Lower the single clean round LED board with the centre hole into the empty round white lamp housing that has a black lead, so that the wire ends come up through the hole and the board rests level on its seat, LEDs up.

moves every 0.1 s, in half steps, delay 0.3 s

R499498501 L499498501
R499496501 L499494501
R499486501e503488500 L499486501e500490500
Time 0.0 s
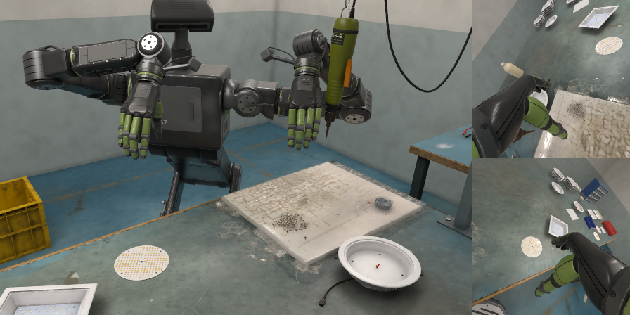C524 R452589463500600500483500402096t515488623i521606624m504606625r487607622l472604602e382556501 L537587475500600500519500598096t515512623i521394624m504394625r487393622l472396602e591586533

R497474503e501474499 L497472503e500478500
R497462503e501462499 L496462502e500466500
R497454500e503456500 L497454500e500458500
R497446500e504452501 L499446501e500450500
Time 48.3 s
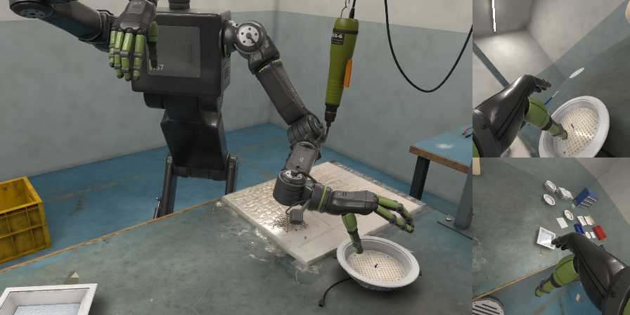C524 R452546463500600500483500402096t515488623i521606624m504606625r487607622l472604602e382513501 L580625423563574479429567523096t515513623i521395625m504394625r487393622l472396602e553602514

L482478508
L471468512
L463462515e500498497
L453462517499502499500e500498497
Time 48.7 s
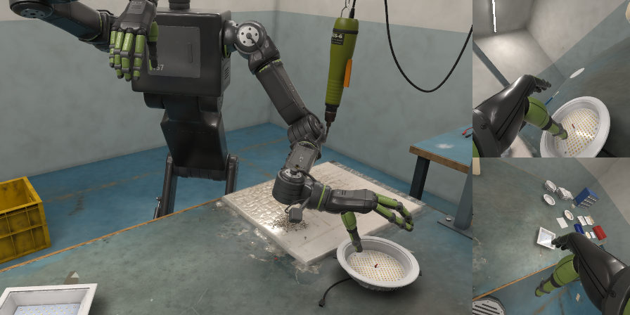C524 R452546463500600500483500402096t515488623i521606624m504606625r487607622l472604602e382513501 L579624424563574479429567523096t515512623i521395625m504394625r487393622l472396602e553602514

L444464517500504497500
L433470521500508497500
L425474524500510497500
L425476524500510497500e472522507
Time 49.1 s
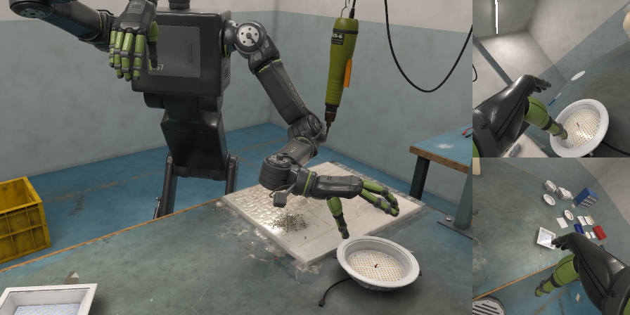C524 R452546463500600500483500402096t515488623i521606624m504606625r487607622l472604602e382513501 L571617427564574477430568524096t515512623i521395625m504394625r487393622l472396602e553602514

L430476521498510496500e458530511
L448484516500508497500e462526512
L468490512e475516507
L485494505499502499500e487508502
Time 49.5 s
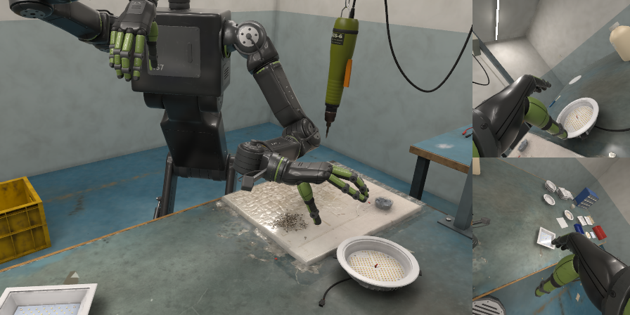C524 R452546463500600500483500402096t515488623i521606624m504606625r487607622l472604602e382513501 L555611431563572472434569529096t515512623i521395625m504394625r487393622l472396602e550605516

hold
hold
hold
L497496503
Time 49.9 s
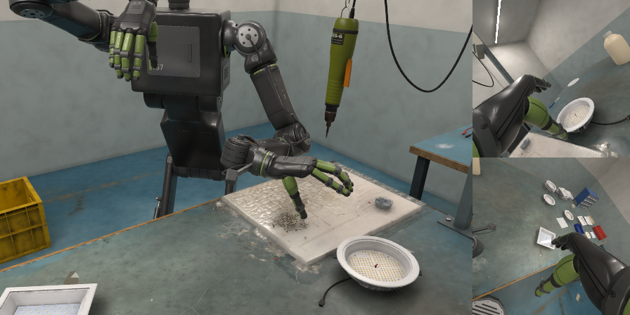C524 R452546463500600500483500402096t515488623i521606624m504606625r487607622l472604602e383513501 L549610433563571470435570531096t515512623i521395625m504394625r487393622l472396602e544609518

hold
hold
hold
hold
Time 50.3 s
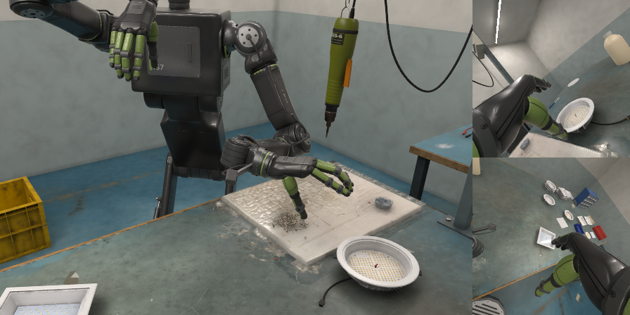C524 R452546463500600500483500402096t515488623i521606624m504606625r487607622l472604602e383513501 L549610433563571470435570530096t515512623i521395625m504394625r487393622l472396602e544609518

hold
hold
hold
hold
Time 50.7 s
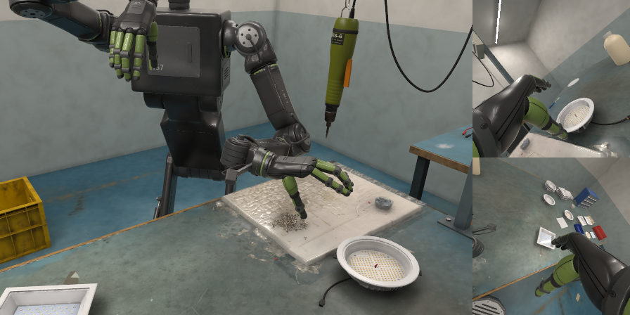C524 R452546463500600500483500402096t515488623i521606624m504606625r487607622l472604602e383513501 L549610433563571470435570530096t515512623i521395625m504394625r487393622l472396602e544609518

done
